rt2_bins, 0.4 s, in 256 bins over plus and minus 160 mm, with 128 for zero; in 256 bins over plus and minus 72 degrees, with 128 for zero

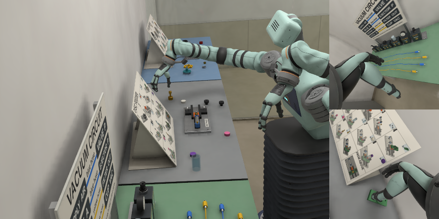R 630 -335 156, -1 1 -100, 92 38 -1, 57, tips 12 4 105, 20 75 105, 5 74 105. L 400 464 340, 0 0 -100, -82 -57 0, 81, tips 13 10 103, 18 -89 104, 3 -90 105. Base. Camera 829 1508 922, -10 -90 -43, -99 14 -7

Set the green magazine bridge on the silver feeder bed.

0 169 77 91 128 128 150 73 128 128 128 128 128 128 128 128 128 128 128 128 128 128 128 0 128 128 128 128 128 128 128 128 128 128 128 128
